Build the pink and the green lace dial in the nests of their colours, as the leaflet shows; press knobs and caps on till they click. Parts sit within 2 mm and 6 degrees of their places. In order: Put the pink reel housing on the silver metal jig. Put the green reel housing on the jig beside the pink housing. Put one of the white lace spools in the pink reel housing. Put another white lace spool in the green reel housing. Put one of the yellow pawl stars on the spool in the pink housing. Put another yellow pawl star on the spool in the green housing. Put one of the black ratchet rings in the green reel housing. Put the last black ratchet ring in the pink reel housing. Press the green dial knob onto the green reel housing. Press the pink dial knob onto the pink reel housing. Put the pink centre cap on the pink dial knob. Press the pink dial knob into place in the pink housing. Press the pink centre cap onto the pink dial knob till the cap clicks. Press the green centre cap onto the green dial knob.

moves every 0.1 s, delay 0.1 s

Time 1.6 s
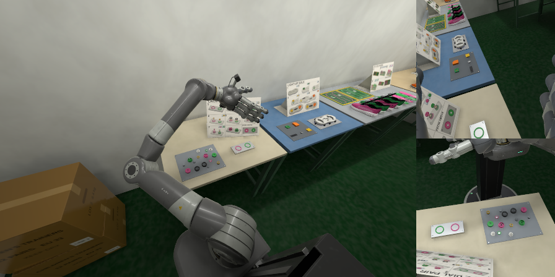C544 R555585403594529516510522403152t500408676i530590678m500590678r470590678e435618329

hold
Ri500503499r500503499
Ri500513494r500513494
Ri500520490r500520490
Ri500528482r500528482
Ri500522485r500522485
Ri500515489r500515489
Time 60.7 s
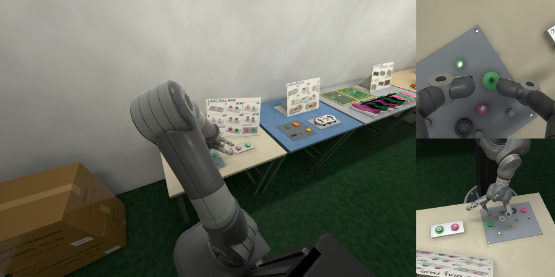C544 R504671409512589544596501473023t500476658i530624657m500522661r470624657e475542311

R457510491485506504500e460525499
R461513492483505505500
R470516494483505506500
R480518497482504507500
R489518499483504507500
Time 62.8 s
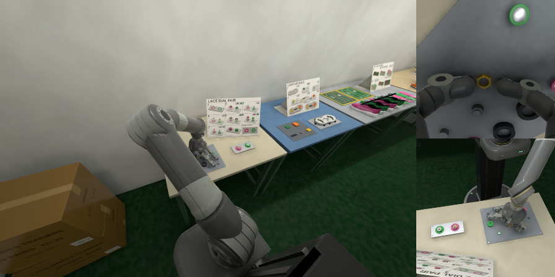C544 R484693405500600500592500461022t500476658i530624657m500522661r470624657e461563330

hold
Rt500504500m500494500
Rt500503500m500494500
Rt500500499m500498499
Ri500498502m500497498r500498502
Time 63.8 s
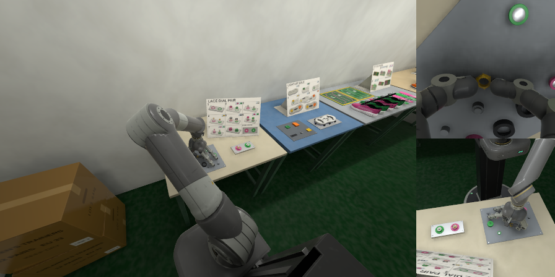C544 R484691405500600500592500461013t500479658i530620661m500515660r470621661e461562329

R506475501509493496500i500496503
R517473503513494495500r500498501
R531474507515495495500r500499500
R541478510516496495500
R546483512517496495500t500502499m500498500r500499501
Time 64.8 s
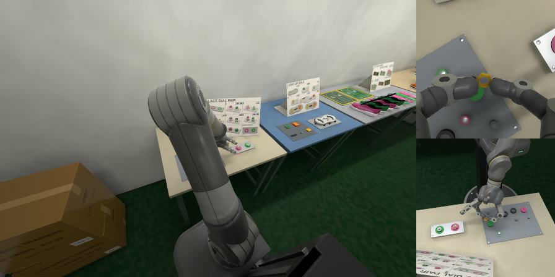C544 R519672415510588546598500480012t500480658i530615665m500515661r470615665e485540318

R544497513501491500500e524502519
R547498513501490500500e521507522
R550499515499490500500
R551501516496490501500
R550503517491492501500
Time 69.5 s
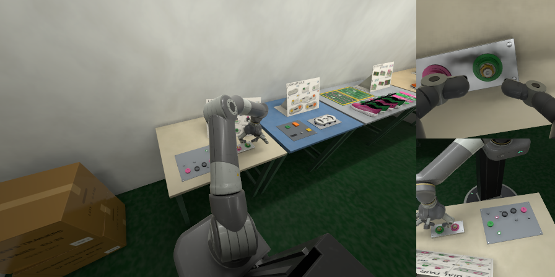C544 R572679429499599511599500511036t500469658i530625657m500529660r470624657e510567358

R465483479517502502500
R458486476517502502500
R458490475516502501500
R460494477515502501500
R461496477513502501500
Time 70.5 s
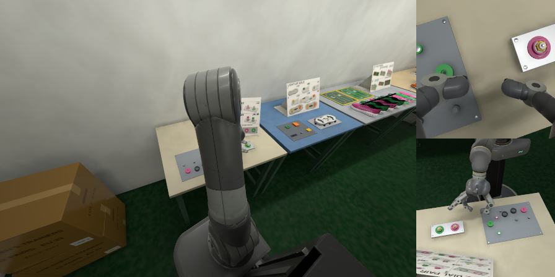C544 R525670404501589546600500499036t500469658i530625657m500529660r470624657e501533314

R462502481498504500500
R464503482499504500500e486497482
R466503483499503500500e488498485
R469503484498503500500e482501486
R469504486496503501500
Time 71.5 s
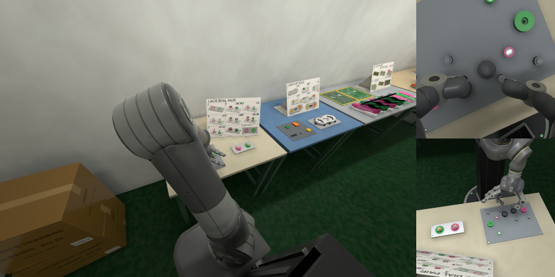C544 R491675387504595530599500488036t500469658i530625657m500529660r470624657e479536300

R479517492482501502500
R489517496483501503500
R495514499487501503500
R499509500492500503500
R500504500496500502500
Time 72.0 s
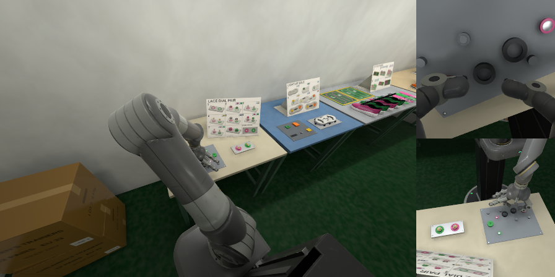C544 R483684383501600502599499486036t500469658i530625657m500529660r470624657e468546310

hold
hold
R500504498
R500509496
R500512496
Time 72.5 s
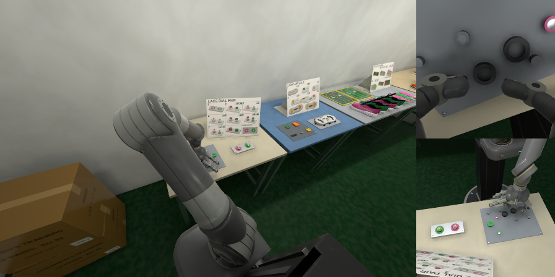C544 R483686382500600500599500486036t500469658i530625657m500529660r470624657e468547314

R500513497
R501511498
R500508499
R500504500
R500502500
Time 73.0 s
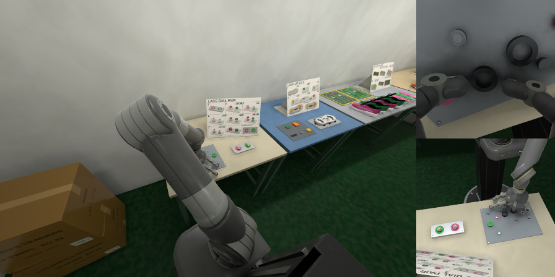C544 R483691381500600500599500486036t500469658i530625657m500529660r470624657e467549316

R500501500
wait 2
Rt500505500m500495500
hold
Rt500505500
Rt500503500m500495500
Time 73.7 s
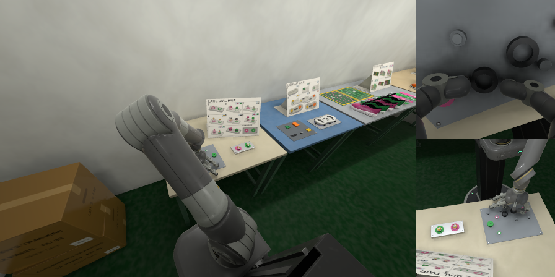C544 R483692381500600500599500486029t500473658i530625657m500525660r470624657e466550317

Rt500503500m500495500
hold
Rt500500499m500499500
Rt500501498i500498501m500496498r500499502
Rt500504497i500493506m500492496r500495504
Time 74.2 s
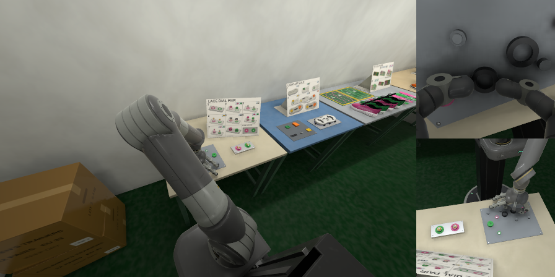C544 R483692381499600500599500486024t500474658i530625657m500522660r470624657e466550317

Rt500506497i500493506m500488494r500493506
R500498500i500492506r500492506
R500493500t500508497i500492506r500492506
R501485500i500492506m500488495r500492506
R503478501500501499500i500492505r500492505
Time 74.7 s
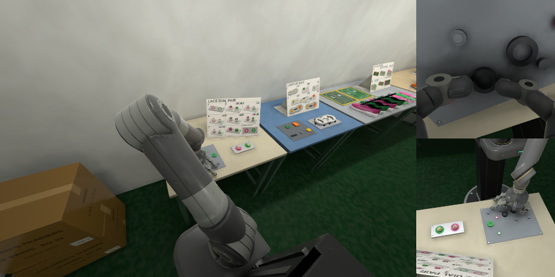C544 R483689381500600500599500486024t500474658i530614665m500521660r470615664e468548314

R510477506500502499500i500492505r500492505
R522479513500502500500i500492505r500492505
R534482519500503500500i500492505m500487494r500492505
R541486522500503500500i500492504r500492505
R543490524499502500500i500494503r500491504
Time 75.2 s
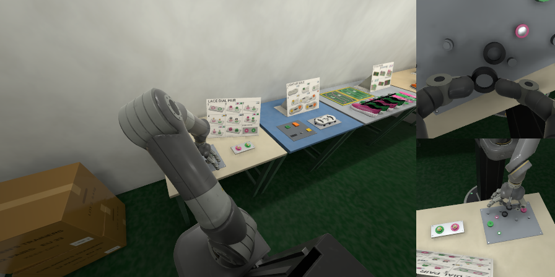C544 R492679386500600501598500482024t500474658i530603672m500521660r470604671e472544314

R545492525499502500500i500495502r500493503
R546493525500502500500i500496502r500495502
R545494524501503500500
R545496524501503499500
R545497525500502499500
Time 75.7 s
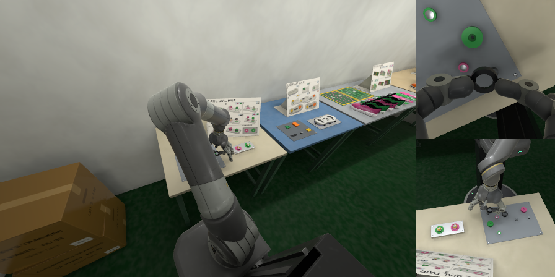C544 R517674400499600500597501477023t500474658i530595676m500521660r470595676e482547328

R545497525500502500500
R545498525501503500500
R546498525501503500500
R545499524500502500500
R545500524501502500500
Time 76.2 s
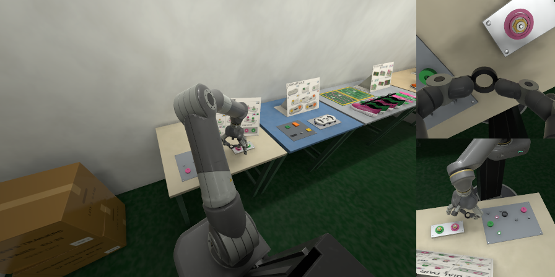C544 R546673415500600499596500472023t500474658i530595676m500521660r470595676e496557347

R545500524501503500500
R543501523
R538502521501502499500
R532503518501503499500
R526504514501503500500
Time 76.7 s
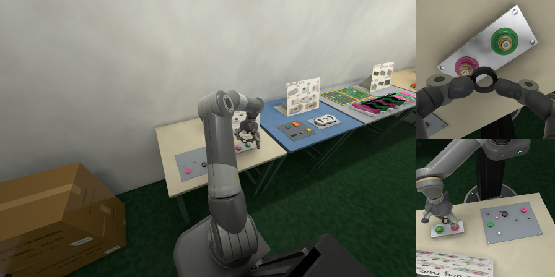C544 R567673427500600499595500469023t500474658i530595676m500521660r470595676e508566357

R517506509501502500500
R507508504
R501506501
hold
hold
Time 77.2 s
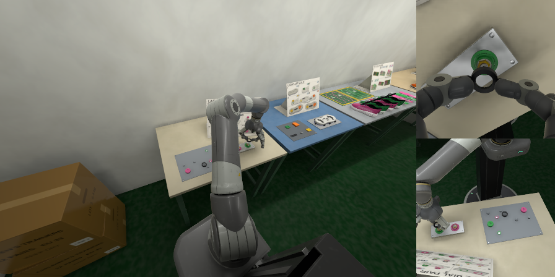C544 R575677431500600500594500466023t500474658i530595676m500521660r470595676e515572362

hold
R499506500
R500512500
R500514500
R499513500
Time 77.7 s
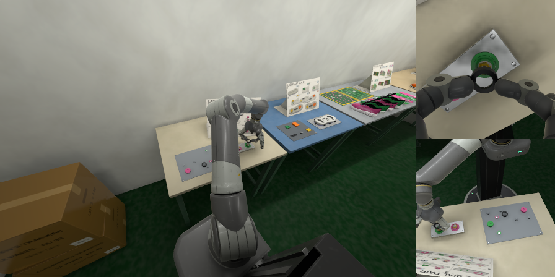C544 R575680431500600500594500466023t500474658i530595676m500521660r470595676e514574363

R499512500
R500512500
R500510499
R500506499
R499503500
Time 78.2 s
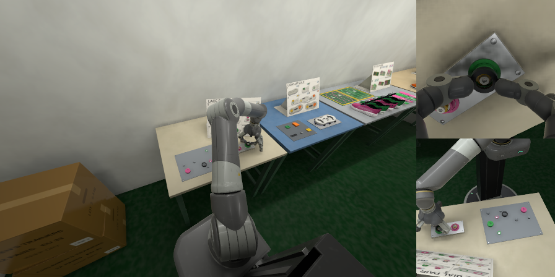C544 R575686431500600500594500466023t500474658i530595676m500521660r470595676e515576364

R500503500
R500502500
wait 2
Rt500504498m500493497
Rt500499500m500499500
Rt500498500m500502500
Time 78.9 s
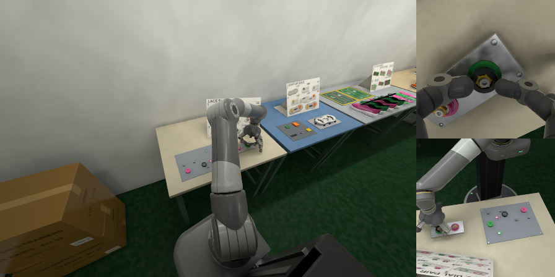C544 R575687431500600500594500466025t500473658i530595676m500521660r470595676e515577365

Rt500497500m500503500
Rt500496500i500502499m500506500r500502499
Rt500496500i500516492m500507500r500514492
Ri500519489r500520489
Ri500518489r500518490
Ri500513491r500513491
Ri500512491r500511491
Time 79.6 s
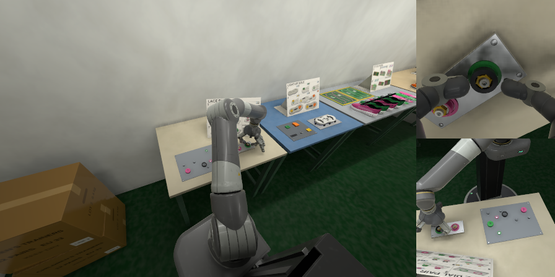C544 R575687431500600500594500466036t500469658i530612667m500528660r470612667e515577365

Ri500509493r500509493
R500499500
R500496500r500503498
R500491500i500502498r500501499
R497485499503498499500e492490494
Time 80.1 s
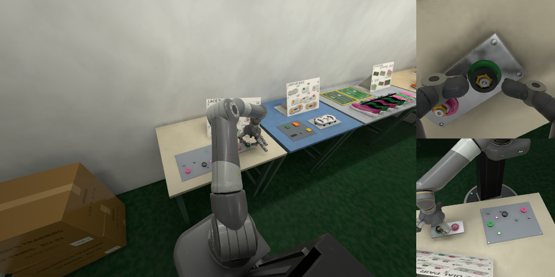C544 R575686431500600500594500466037t500469658i530623659m500529660r470625657e515576364

R494480496507495498500e486477485
R485478491511494496500i500503497r500502498e481464474
R475479485514495495500
R465483480516496495500
R459486477517497496500
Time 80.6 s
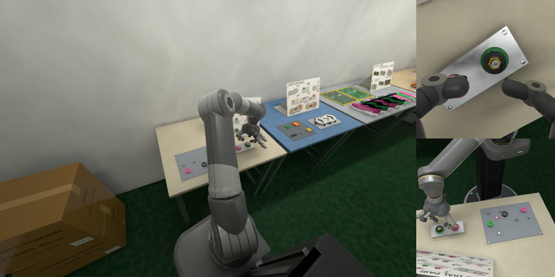C544 R566675427505598520597500474037t500469658i530622659m500529660r470622659e504555347

R459490476516497496500
R463494478514497497500
R465497480512497498500
R463498479507495498500
R459498477501493499500
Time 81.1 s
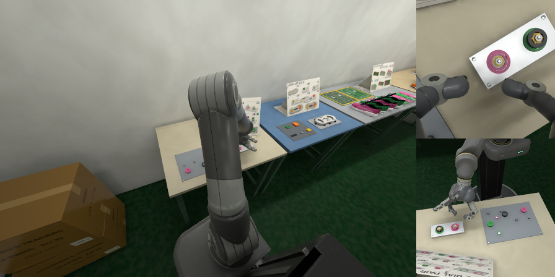C544 R545671415509588546598500481037t500469658i530622659m500529660r470622659e506537322

R455499477499491500500
R455501477498490501500
R456503476498490501500
R456504477498490500500
R462505482496493500500
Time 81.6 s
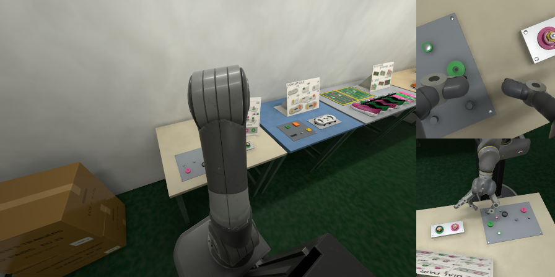C544 R519671402501589546600500498037t500469658i530622659m500529660r470622659e505531310

R472505487493496501500e479502497
R476505489491497500500e480503500
R478505490491497500500e481504500
R475509488488497500500e473509504
R471513487484496499500e466514510
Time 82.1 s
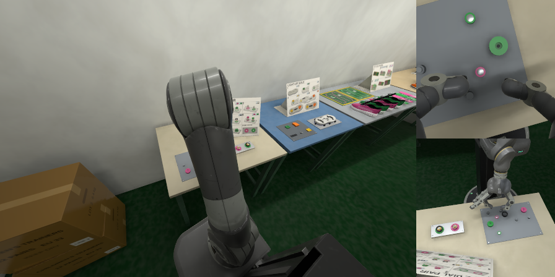C544 R504674394498594533600500506037t500469658i530622659m500529660r470622659e492534309

R475516490482496498500e467518518
R484518494482497498500
R493516498485498499500
R498512501489499499500
R500506501
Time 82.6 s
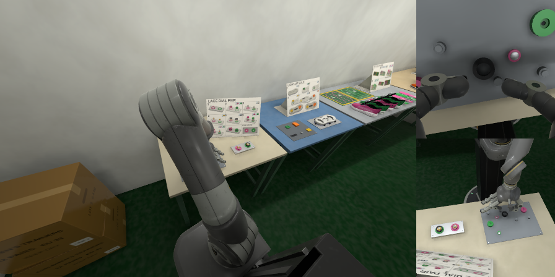C544 R495683389500600503599500512037t500469658i530622659m500529660r470622659e479544320

hold
R500500499500500501500
hold
hold
R500505500
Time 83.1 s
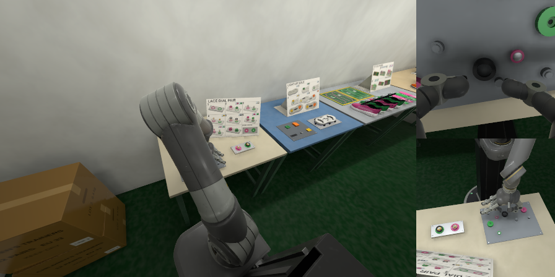C544 R494684389500600500599500512037t500469658i530622659m500529660r470622659e479545321

R500511500
R501515500
R500514500
R500510500
R500507500500500500500
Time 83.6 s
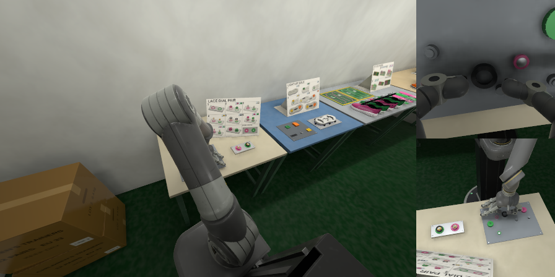C544 R494690389500600500599500512037t500469658i530622659m500529660r470622659e477547325

hold
R500501500
hold
hold
Rt500504500i500503497m500496500
Rt500505500m500495500
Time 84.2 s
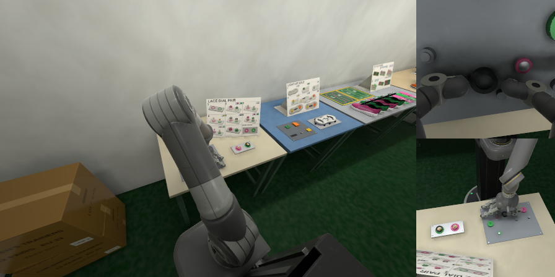C544 R495692389500600500599500512037t500469658i530622659m500529660r470622659e477548326

Rt500505500m500495500
Rt500504500i500503497m500495500
Rm500495500
Rt500503500m500495500
Rt500500499m500498500
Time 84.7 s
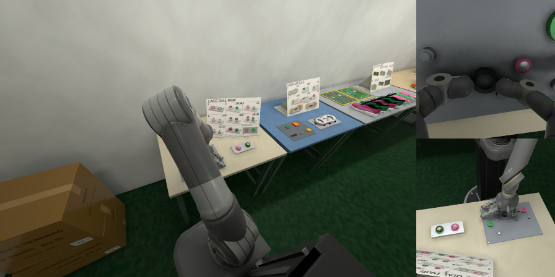C544 R495692389500600500599500512024t500474659i530621660m500522661r470622659e477548326

Rt500501498i500503497m500496497r500501498
Rt500504497i500499501m500491495r500498502
Rt500506497i500495504m500489494r500494505
R500499500t500507497i500493506r500493506
R500495500t500508497i500492506m500488495r500492506
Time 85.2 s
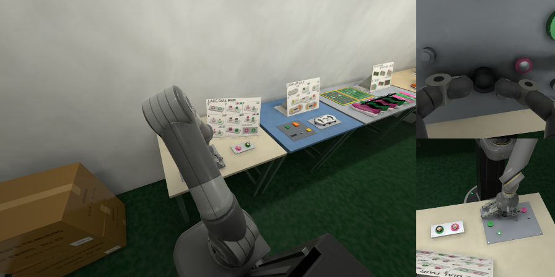C544 R494692389500600500599500512024t500474658i530616664m500521660r470617664e477548326

R500490500t500508496i500492506r500493505
R501482500500503500500i500493504r500495503
R504476502500507500500i500495503
R515475508500509500500
R527477515499509500500i500494503r500503498
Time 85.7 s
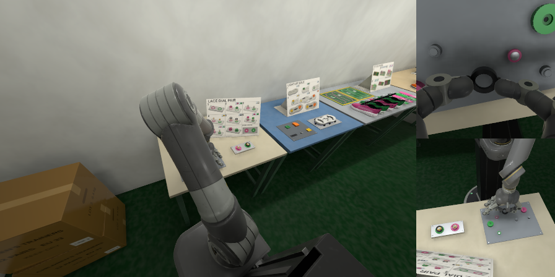C544 R498681391500600501600500503024t500474658i530607670m500521660r470603673e480544321

R537482521499509500500
R543486524500509500500i500494503
R545490525500508500500i500494503
R546492526500508500500
R546495526500509499500i500495502
